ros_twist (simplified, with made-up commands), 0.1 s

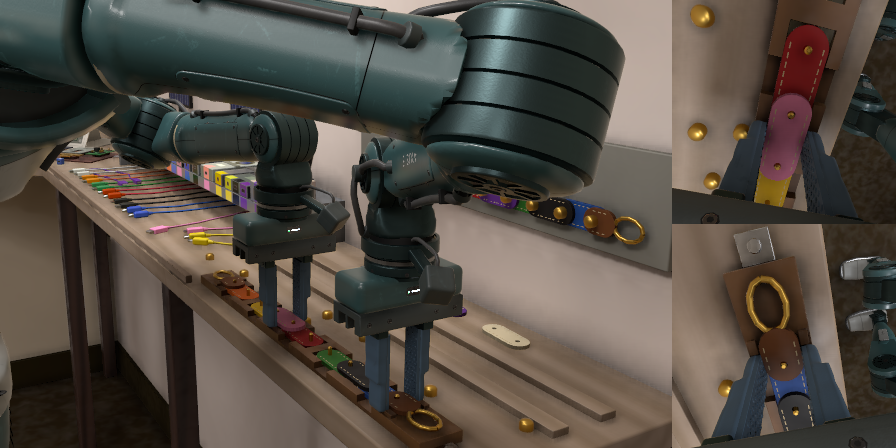R 358 -196 16, 0 0 -100, -100 -1 0, 28. L 356 41 16, -1 1 -100, -100 0 1, 28. Base. Camera -30 -771 359, 47 84 -25, 87 -49 0

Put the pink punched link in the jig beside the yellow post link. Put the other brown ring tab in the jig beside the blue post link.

right_twist: {linear: {x: -0.002, y: 0.002, z: -0.005}, angular: {x: -0.04, y: 0.02, z: -0.04}}
right_gripper: {position: 0.034}
left_twist: {linear: {x: 0.000, y: 0.000, z: -0.003}, angular: {x: 0.00, y: 0.00, z: 0.00}}
left_gripper: {position: 0.034}
cmd_vel: {linear: {x: 0.000, y: 0.000}, angular: {z: 0.00}}
